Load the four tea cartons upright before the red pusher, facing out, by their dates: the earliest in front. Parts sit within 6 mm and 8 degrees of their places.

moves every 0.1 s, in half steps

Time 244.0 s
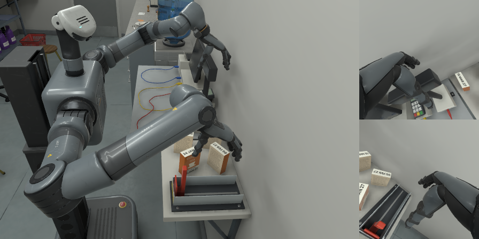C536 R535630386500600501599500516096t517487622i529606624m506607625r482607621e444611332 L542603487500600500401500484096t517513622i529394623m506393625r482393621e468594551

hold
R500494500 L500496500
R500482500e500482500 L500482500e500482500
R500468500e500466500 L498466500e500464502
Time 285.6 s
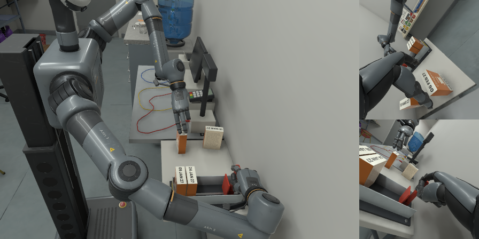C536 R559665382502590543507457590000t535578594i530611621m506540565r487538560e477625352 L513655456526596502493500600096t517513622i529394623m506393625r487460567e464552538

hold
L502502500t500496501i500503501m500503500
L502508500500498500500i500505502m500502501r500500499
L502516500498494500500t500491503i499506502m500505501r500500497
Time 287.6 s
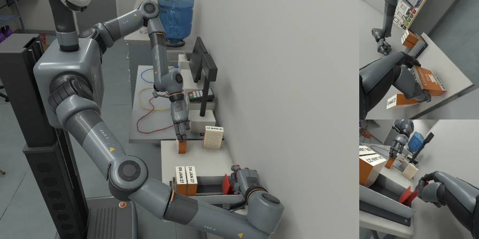C536 R559665382502590543507457590000t535578594i529609621m506540565r487538560e477625352 L513668457526597502488501599078t517500624i528406625m506405625r487460567e471571547

Ri501501499 Lt500497500i500504500m500505500
Li500501500m500505500
Lt500501500m500500499
Lt500497500i500502500m500501500r500500499
Lt500492501i500504501m500503500r500500497
Lt500489501i500505501m500505500
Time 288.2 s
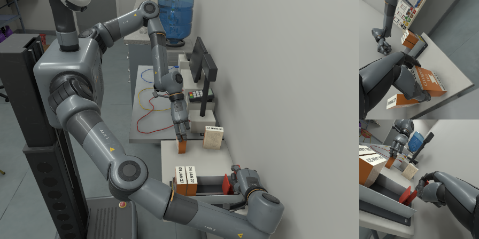C536 R559665382502590543507457590000t535578594i530610620m506540565r487538560e477625352 L513668456526597502488501599074t517499624i528408625m506408625r487460565e471571547

Lr500500497
Li500506500m500505500r500500497e500508506
Lr500500497e499522516
Ri501501500 Lr500500497e498532522
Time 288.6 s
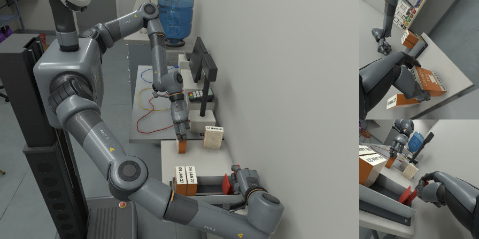C536 R559665382502590543507457590000t535578594i530610620m506540565r487538560e477625352 L513668456526597502488501599073t517498624i528408625m506408625r487460561e470573549

Lr500500497e496540528
Le496546526
Lr500499498e494552528
Le494558526
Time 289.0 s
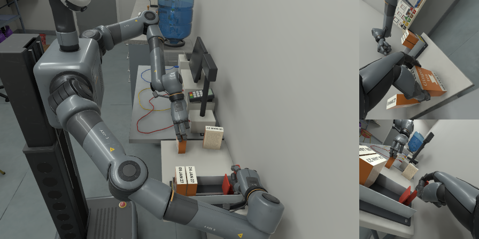C536 R559665382502590543507457590000t535578594i530610621m506540565r487538560e477625352 L513668456526597502488501599073t517498624i528408625m506408625r487459558e469582554

Le492562523
Lr500499499e490568521
L500492500e491542517
L502476500e493504510
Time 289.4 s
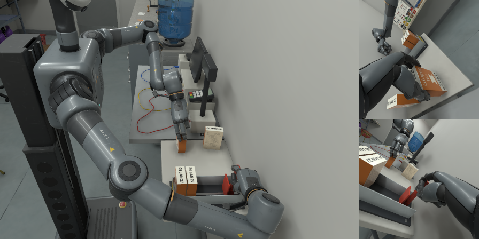C536 R559665382502590543507457590000t535578594i530610621m506540565r487538560e477625352 L513667457526597502488501599073t517498624i528408625m506408625r487458557e467594559

L504450494e498472498
L507426488e498450496
L518420469
L534434446
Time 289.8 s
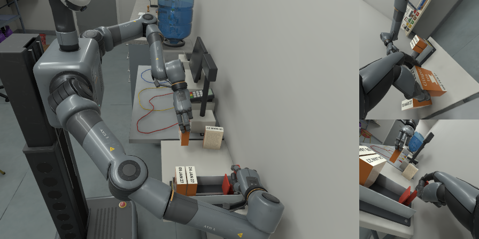C536 R559664382502590543507457590000t535578594i530610621m506540565r487538560e477624352 L516652452526596502488501599073t517498624i528408625m506408625r487458557e468586557

L546462427
L555484412502502500500
L553498408e549500407
L545498405
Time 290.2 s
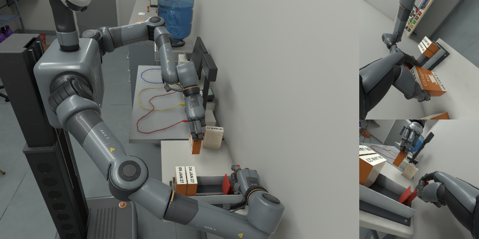C536 R559665382502590543507457590000t535578594i530611620m506540565r487538560e477625352 L526648436525597503489500599073t517498624i528408625m506408625r487458557e479585540

Ri500499500 L535500406498502498500
L527500406
L519502405500502500500
L509500402500502500500t502491500r500499499e511504407
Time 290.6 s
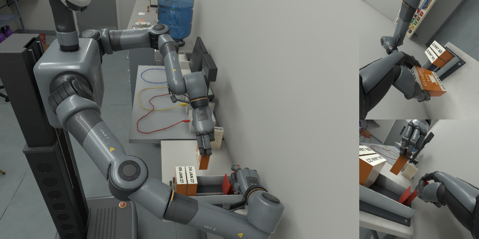C536 R559665382502590543507457590000t535578594i530610620m506540565r487538560e477625352 L532648413525597503491500600073t517498624i528408625m506408625r487458557e485588520

L503502404
L499506410
L499508428500502498500
L500510450
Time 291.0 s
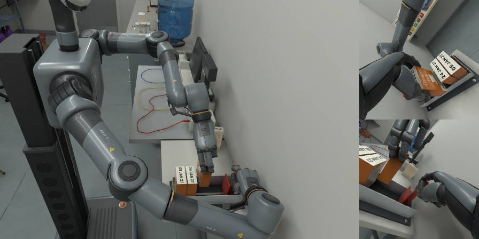C536 R559665382502590543507457590000t535578594i530610620m506540565r487538560e477624352 L531649396525597503492499600073t518498624i528408625m506409625r486457556e485590501

L502508474
Ri500499501
Lt499491501
L502502502498500500500
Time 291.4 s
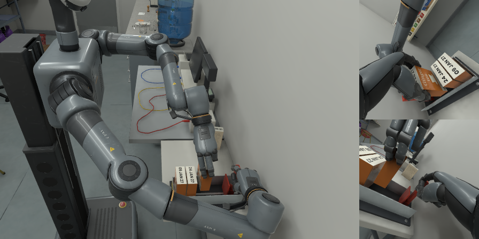C536 R559665382502590543507457590000t535578594i530610621m506540565r487538560e477624352 L532650393526597503492500600073t517498624i528409625m506409625r486457556e485591498

hold
hold
L500504500500502500500
L498508498498504498500
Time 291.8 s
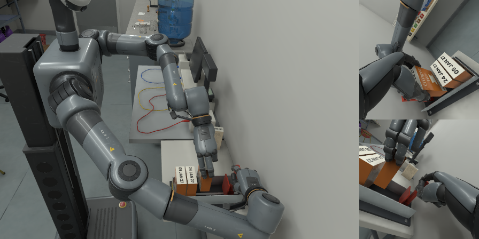C536 R559665382502590543507457590000t535578594i530610621m506540565r487538560e477624352 L532651393526597502493500600073t517498624i528409625m506409625r486457556e485591498

Ri501500499 L494518498496504498500
L490530497498504500500
L490540499e500512498
Ri500499500 L492542499
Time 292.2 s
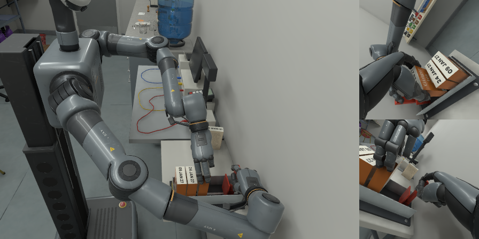C536 R559665382502590543507457590000t535578594i530610620m506540565r487538560e477624352 L530657392526596500495501600073t517498624i528409625m506409625r486457556e485594498

L494540500
Ri500498501 L496540500
Ri500498501 L500532500
L500522500
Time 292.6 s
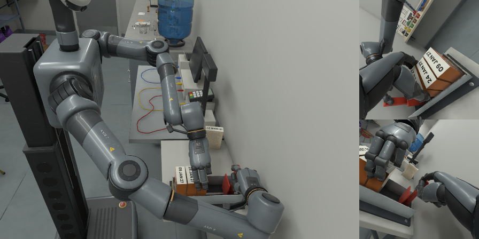C536 R559665382502590543507457590000t535578594i529609621m506540565r487538560e477624352 L529665392526596500495501600073t517498624i528409625m506409625r486457556e485598497

Ri500499501 L500510500
hold
Ri501500500
Lt502491501
Ri501501500 Li500504501
Lt501496500i500502500m500502500
Lt499500500i500501500m500499500
L502500500t499501500i500499500
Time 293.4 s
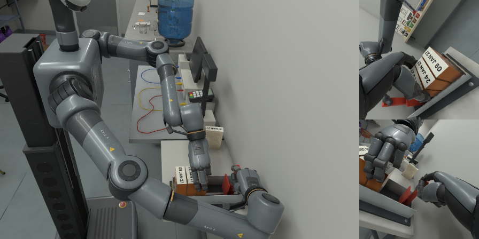C536 R559665382502590543507457590000t535578594i530610621m506540565r487538560e477624352 L529666392527596500495501600075t516500624i528408625m506408625r486457556e485599497

Ri501501500 Lt500501500i500498500m500498500
L502488500t500502500i500498500m500498500
Ri501502499 L500472500t500503500i500497500m500497500
L502446504500498500500t500509499i501494501m500490500r500502504
